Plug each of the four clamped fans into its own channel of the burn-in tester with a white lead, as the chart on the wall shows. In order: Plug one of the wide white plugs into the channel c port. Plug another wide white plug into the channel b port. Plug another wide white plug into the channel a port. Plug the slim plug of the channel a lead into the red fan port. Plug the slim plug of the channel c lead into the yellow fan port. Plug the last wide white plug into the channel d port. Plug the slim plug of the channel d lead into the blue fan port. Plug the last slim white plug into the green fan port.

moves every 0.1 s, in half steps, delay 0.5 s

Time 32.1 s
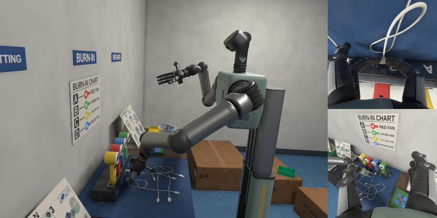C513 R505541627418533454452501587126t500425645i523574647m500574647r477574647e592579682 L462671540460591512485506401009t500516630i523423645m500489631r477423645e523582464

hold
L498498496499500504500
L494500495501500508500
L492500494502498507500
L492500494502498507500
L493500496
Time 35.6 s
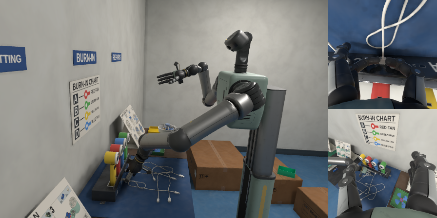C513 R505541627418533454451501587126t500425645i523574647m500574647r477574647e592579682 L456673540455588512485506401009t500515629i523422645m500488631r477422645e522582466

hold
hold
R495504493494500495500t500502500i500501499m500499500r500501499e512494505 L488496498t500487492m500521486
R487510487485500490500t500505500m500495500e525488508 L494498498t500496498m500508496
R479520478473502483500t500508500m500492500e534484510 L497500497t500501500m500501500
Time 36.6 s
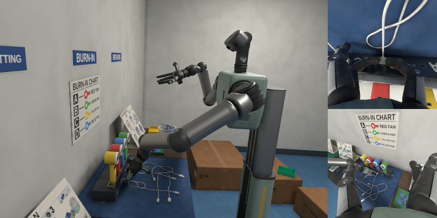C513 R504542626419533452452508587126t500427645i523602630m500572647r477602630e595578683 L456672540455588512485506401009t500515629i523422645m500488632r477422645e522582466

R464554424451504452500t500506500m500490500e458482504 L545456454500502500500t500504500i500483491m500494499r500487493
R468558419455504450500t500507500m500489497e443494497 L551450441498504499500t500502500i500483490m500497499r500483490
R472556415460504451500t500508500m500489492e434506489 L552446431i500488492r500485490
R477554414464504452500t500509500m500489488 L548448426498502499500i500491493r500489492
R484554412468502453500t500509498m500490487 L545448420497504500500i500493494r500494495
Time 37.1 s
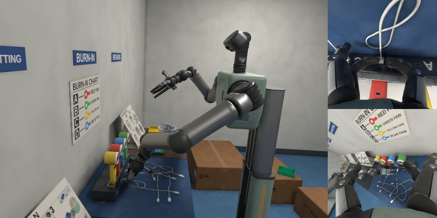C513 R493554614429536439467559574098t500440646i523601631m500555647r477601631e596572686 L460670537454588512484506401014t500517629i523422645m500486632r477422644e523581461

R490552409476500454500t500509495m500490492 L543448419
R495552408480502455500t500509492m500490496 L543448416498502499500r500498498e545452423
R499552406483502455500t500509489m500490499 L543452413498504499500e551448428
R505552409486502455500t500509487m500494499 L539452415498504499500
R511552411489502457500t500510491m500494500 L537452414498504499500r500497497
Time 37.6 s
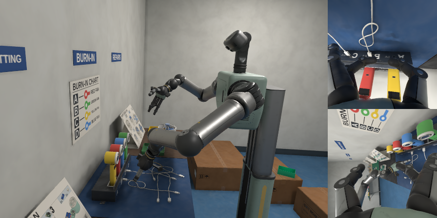C513 R484570592444538426506590543071t500449645i523601631m500537639r477601631e581572684 L473657521455588513482505402022t500521629i523403633m500481631r477401632e530575441

R516552415492502460500t500508495m500496500 L537454414
R520554413494504457500t500507499m500497500 L536452413497504500500
R524554414497504459500t500506500 L534452414
R529556418501504462500t500507501 L534454414500504500500
R535558420503504461500 L534454411500504500500
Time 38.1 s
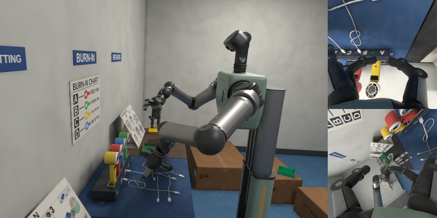C513 R483585566462544419546585524041t500464634i523601631m500523631r477601631e561585669 L484643498455588513479504402022t500521629i523398629m500481631r477400631e544562420

R538558425506504461500t500504500e469524431 L533456413497504500500
R540560429508506462500t500500499i500501499m500496498r500501499 L530456416497504500500
R543564432511508465500t500500499i500502498m500499500r500502498e472508443 L529458420498504499500
R546566437515508466500m500499500e470496455 L525464432
R549568444517510467500t500502501i500503497m500502501r500503497e475500448 L520472447499502502500
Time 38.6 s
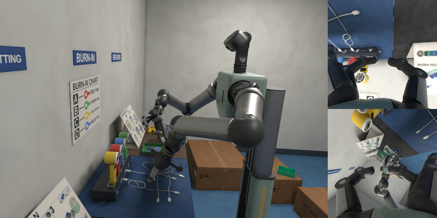C513 R488601542478552417576562519027t500475629i523601631m500520631r477601631e549593652 L493631474456589513475502403022t500521629i523398629m500481631r477399631e568548405

R552572449520510470500t500502500e477500450 L515478463499502502500
R553576458523512472500e477496453 L511486478
R554580466526514475500t500501500e482502449 L505492488
R552584475526516478500e484500450
R547586484527516480500e484496456
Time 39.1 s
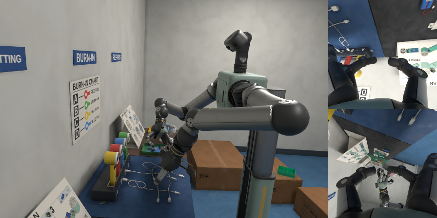C513 R500619522494564424594530518023t500477628i523600631m500518630r477600631e541597636 L501620451456589514472501404022t500521629i523398629m500481631r477399631e592536401

R535584492526514485500
R528586497523512488500
R517580501518510494500
R505566504513508497500 L503498503
R496552505507504498500
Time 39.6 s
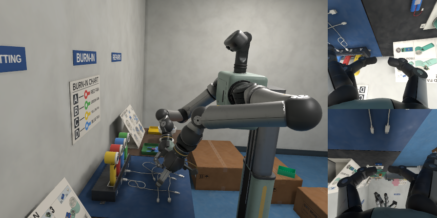C513 R514641511504580440600501509022t500479629i523600631m500519631r477600631e537597623 L503617445456589514471500404022t500521629i523398629m500481631r477399631e598533401

R496538502
R496522502
R497510503
hold
hold
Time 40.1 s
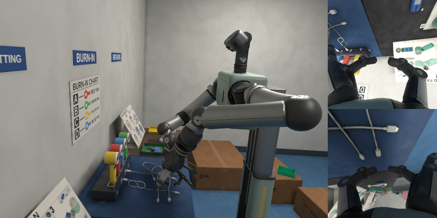C513 R519664510507589455600491497022t500479629i523600631m500519631r477600631e537600614 L503617445456589514471500404022t500521629i523398629m500481631r477399631e598533401

hold
hold
hold
hold
R503496503 L503498505
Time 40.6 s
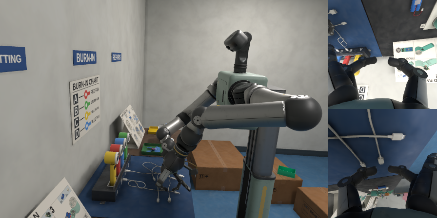C513 R518670511507590456599490496022t500479629i523600631m500519631r477600631e538601612 L503617445456589514471500404022t500521629i523398629m500481631r477399631e598533401

hold
R503496503 L502496504
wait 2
R503506500
R501516498
R501526496499498502500
R502532494
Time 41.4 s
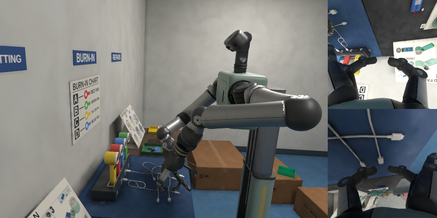C513 R518669511507590456599491496022t500479629i523600631m500519631r477600631e538601613 L503616445456589514471500404022t500521629i523398629m500481631r477399631e598533401

R504530495500498500500
R503524497
R501514498
R503510500
hold
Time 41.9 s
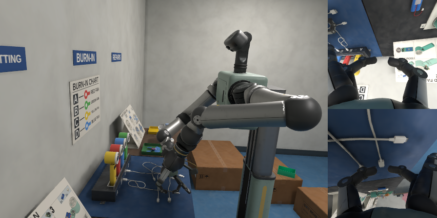C513 R518674510507589456600491497022t500479629i523600631m500519631r477600631e539601612 L503616445456589514471500404022t500521629i523398629m500481631r477399631e598533401

hold
hold
hold
R502500501t500501501i500502498m500498500r500502498
Rt500504501m500495500 L503498503
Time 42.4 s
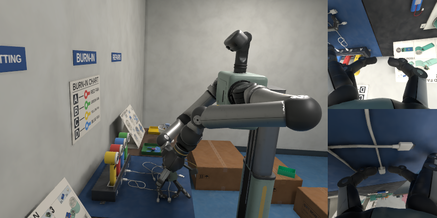C513 R518679509507589456600491498022t500479629i523600631m500519631r477600631e540603610 L503616445456589514471500404022t500521629i523398629m500481631r477399631e598533401

Rm500495500
R502502501t500504500m500495500
Rt500504500m500495500
Rm500495500
Rt500503500m500495500
Rt500500499m500497498
R504500501t500502498i500500499m500494496r500500499
R504498501t500505496i500497503m500490493r500497503
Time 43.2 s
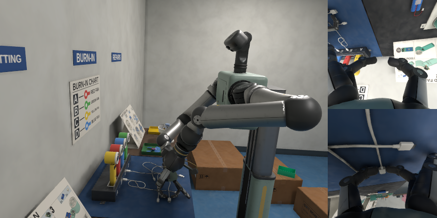C513 R518679509507589456600491498013t500483629i523600632m500514631r477600632e540602610 L503617445456589514471500404022t500521629i523398629m500481631r477399631e598533401

R502496501i500494505r500494505
R499494502t500505498i500493505m500493497r500494504
R502494501i500493505r500494504
R502496501i500494504r500496503
Ri500493504r500493504
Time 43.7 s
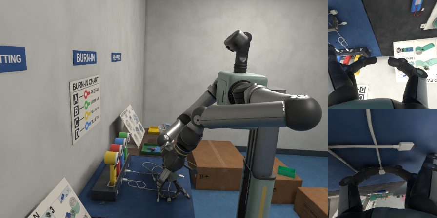C513 R518679509507590456600491498010t500483629i523598633m500511631r477598633e540603610 L503617445456589514471500404022t500521629i523398629m500481631r477399631e598533401

hold
Rt500507496i500493504m500489494r500498501
R502494501t500510494i500493504m500484490r500497501
R500488503t500511493m500482489r500496502
R497478503499506502500t500512493i500493504
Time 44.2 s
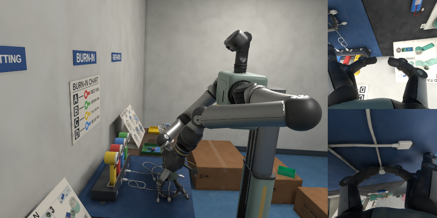C513 R518678509508589456600490498010t500484629i523593637m500511631r477591639e540602610 L503616445456589514471500404022t500521629i523398629m500481631r477399631e598533401

R492468504499512502500t500509495i500493504m500486492r500495502
R485460503499520502500t500506496i500493504m500491495r500496502
R476458504502528501500i500494503r500496501
R469464506502538501500r500498501
R462470508502544501500
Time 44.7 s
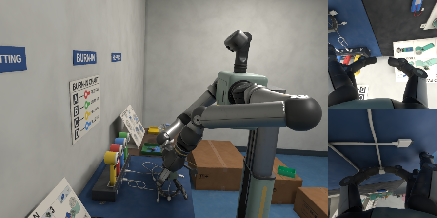C513 R517676509507589456599491496010t500484629i523585641m500511631r477582643e539602610 L503617445456589514471500404022t500521629i523398629m500481631r477399631e598533401

R460478508502546501500
R455484507502548501500t500508496m500489494
R452492507502548501500t500506496m500491495
R451494506502548501500
R451498506502550501500
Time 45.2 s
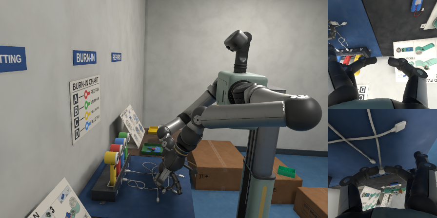C513 R511667510494590456595492471010t500484629i523578645m500511631r477578645e539602613 L503616445456589514471500404022t500521629i523398629m500481631r477399631e598533401

R448500506502548501500
R445502507502548501500t500507496m500490494
R445504507502548501500t500508495m500488493
R442508507502548501500t500509495m500487492
R440512507502548501500t500510494m500485491
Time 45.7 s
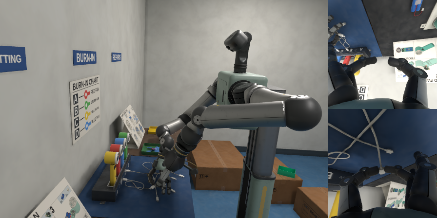C513 R497664511476590464573493432010t500484629i523578645m500511631r477577645e540603610 L503616445456589514471500404022t500521629i523398629m500481631r477399631e598533401

R438514506502544501500t500511493m500483489
R437516505502540501500t500513492m500482488
R442516504502534501500
R453516503502526501500
R467512502499514502500
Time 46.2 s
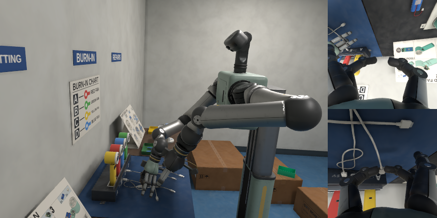C513 R480666513463591480534494406010t500484629i523578645m500511631r477577645e540603602 L503617445456589514471500404022t500521629i523398629m500481631r477399631e598533401

R482506503499506502500
R491500505t500511493m500484490
Rt500508495i500499500m500489494r500499500
Rt500506496m500491495
hold
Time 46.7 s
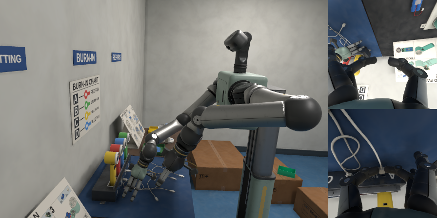C513 R464671514459591495503495400010t500484629i523578645m500511631r477577645e536597589 L503617445456589514471500404022t500521629i523398629m500481631r477399631e598533401

Ri500501500r500501500
hold
hold
R498498499500502500500
R493498496499506502500
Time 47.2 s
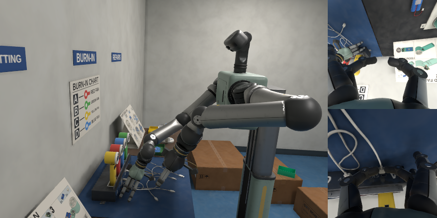C513 R462672514458591495501495400010t500484629i523577645m500511631r477576645e536596587 L503616445456589514471500404022t500521629i523398629m500481631r477399631e598533401

R491498495
R494498498499504502500
R493498499
R492500501
R490500502
R492498501
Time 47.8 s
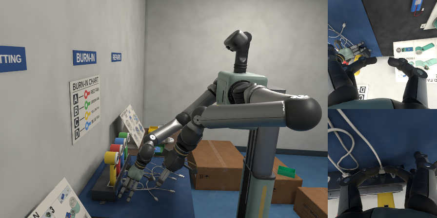C513 R461672514458591496499495400010t500484629i523578645m500511631r477578645e535595586 L503616445456589514471500404022t500521629i523398629m500481631r477399631e598533401

R495498503
Rt500507496m500489494
Rt500509495m500487493
Rt500510495m500486492
Rt500511494m500484490
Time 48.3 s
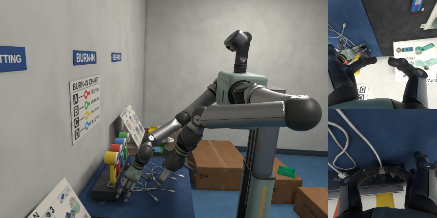C513 R459673513457590496498494400010t500484629i523578645m500511631r477578645e535593583 L503616445456589514471500404022t500521629i523398629m500481631r477399631e598533401

Rt500512493m500482489
Rm500481488
hold
Rt500514491m500479486
Rt500516489m500476482
R495496503m500475482
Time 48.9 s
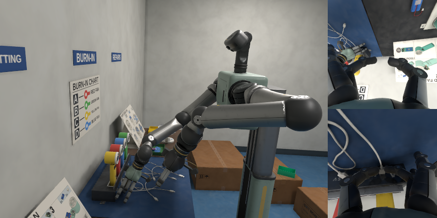C513 R458673513457590496498494400010t500484629i523578645m500511631r477578645e535593583 L503616445456589514471500404022t500521629i523398629m500481631r477399631e598533401

Rt500517489
R493498502
R492498504
R490496502
R487496503
R485496503
R482496503
R479496503
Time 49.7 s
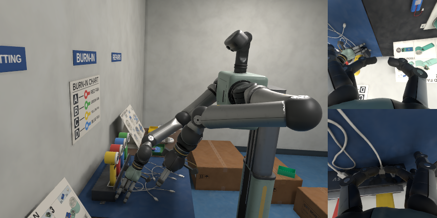C513 R458673513457590496498495400010t500484629i523578645m500511631r477578645e534593582 L503616445456589514471500404022t500521629i523398629m500481631r477399631e598533401

R485498503
R483496502
hold
hold
hold
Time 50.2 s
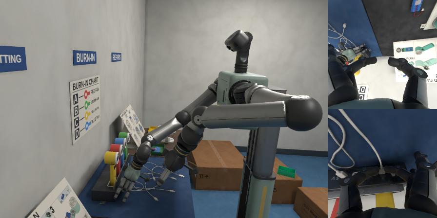C513 R457673513458590496498495400010t500484629i523578645m500511631r477578645e534591581 L503616445456589514471500404022t500521629i523398629m500481631r477399631e598533401

R487498503t500509495m500486492
R493498505t500501500m500499500
R498498506t500499500m500501500
R501498506500500500500t500499500
R509496505500496500500t500498500m500501500
R522490505500492500500t500498500m500502500
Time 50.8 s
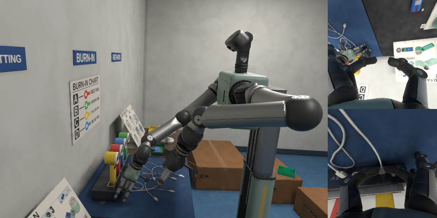C513 R457673513458590496498495400010t500484629i523578645m500511631r477578645e534591580 L503616445456589514471500404022t500521629i523398629m500481631r477399631e598533401

R534480502500482500500t500496500m500505500
R543474502498470499500t500498500i500512493m500505500r500512493
R551472504498456499500t500499500i500515491r500518489
R558472501498444499500i500516490r500520488
R557474500498436499500i500515490r500514490
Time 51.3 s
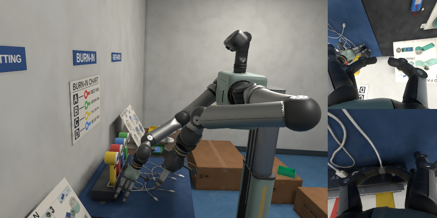C513 R457672513457590495500495400012t500483629i523578645m500512631r477578645e534592583 L502617445456589514471500404022t500521629i523398629m500481631r477399631e598533401

R552478499498430499500i500511492r500508494
R548482498498426499500r500505496
R544486497498428499500i500502498
R541490497500428497500i500503497
R540492499500428497500
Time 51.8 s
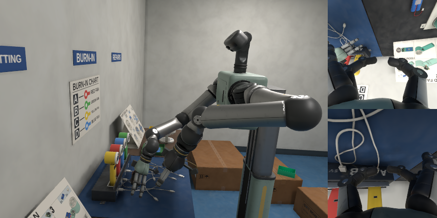C513 R471666513463590479537494407019t500480629i523593637m500518631r477596635e536598597 L503616445456589514471500404022t500521629i523398629m500481631r477399631e598533401

R538494498497426497500
R537500496498426496500
R532502495500426497500
R532506495500428497500
R529514496500432497500
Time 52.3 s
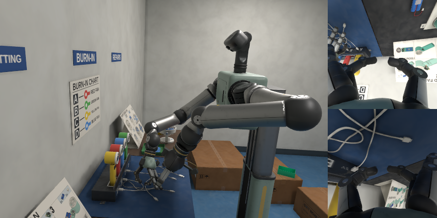C513 R483662512485590460587493452020t500480629i523600632m500518631r477603629e532595606 L503616445456589514471500404022t500521629i523398629m500481631r477399631e598533401

R527518496500436500500
R524520496500446500500
R521520499500458500500
R516516500500470500500
R509510502500482500500
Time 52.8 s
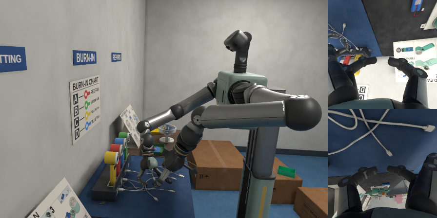C513 R493664511516590460598491519020t500480629i523600632m500518631r477603629e525585599 L503617445456589514471500404022t500521629i523398629m500481631r477399631e598533401

R505504504
hold
hold
hold
hold
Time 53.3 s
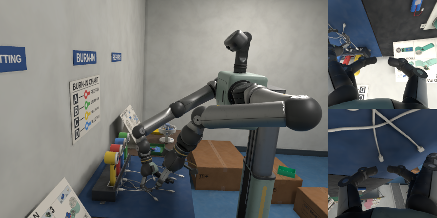C513 R498669510531590470582490556020t500480629i523600632m500518631r477602629e525576579 L503617445456589514471500404022t500521629i523398629m500481631r477399631e598533401

hold
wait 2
R507498504
hold
hold
R505496504
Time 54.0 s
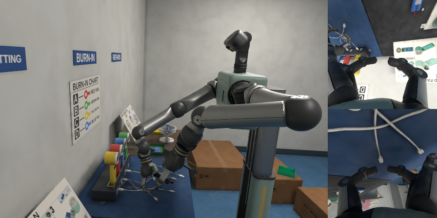C513 R498670510532590470581490558020t500480629i523600632m500518631r477602629e525575575 L503617445456589514471500404022t500521629i523398629m500481631r477399631e598533401

hold
Re498492496
Re494488498
R502496501e492484501
Re490484502
Re491482505
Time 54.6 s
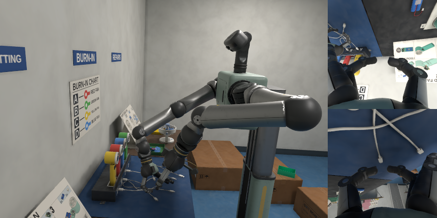C513 R498670510532590470581490558020t500480629i523600632m500518631r477603629e525576576 L503617445456589514471500404022t500521629i523398629m500481631r477399631e598533401

Re491482505
Re490480502
Re493480499
R504504501500498500500
R504512498499496502500e507500479
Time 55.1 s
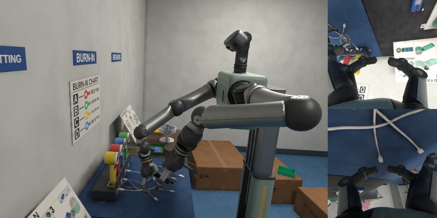C513 R498670510532590470581490558020t500480629i523600632m500518631r477602629e523573578 L503617445456589514471500404022t500521629i523398629m500481631r477399631e598533401

R507524498499492502500e515508466
R503530500499492502500e525518453
R504528498499494502500e526520456
R506522499e521516468
R506514499e514510480
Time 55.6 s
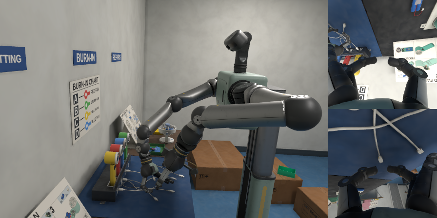C513 R498670510532590471581490558020t500480629i523600632m500518631r477603629e521568579 L503616445456589514471500404022t500521629i523398629m500481631r477399631e598533401

R504508501e507506485
Re504502493
hold
hold
R502500504t500503500i500503497m500496499e504502493
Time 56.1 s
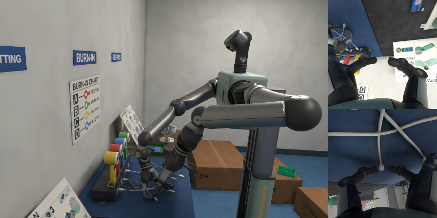C513 R499678509533590472577491563020t500480629i523600632m500518631r477602629e526572571 L503617445456589514471500404022t500521629i523398629m500481631r477399631e598533401

R501502506t500505500m500494499e504502493
Re502502494
R503502505m500495500e502502494
Rt500503501m500495501e502502494
Rm500495500
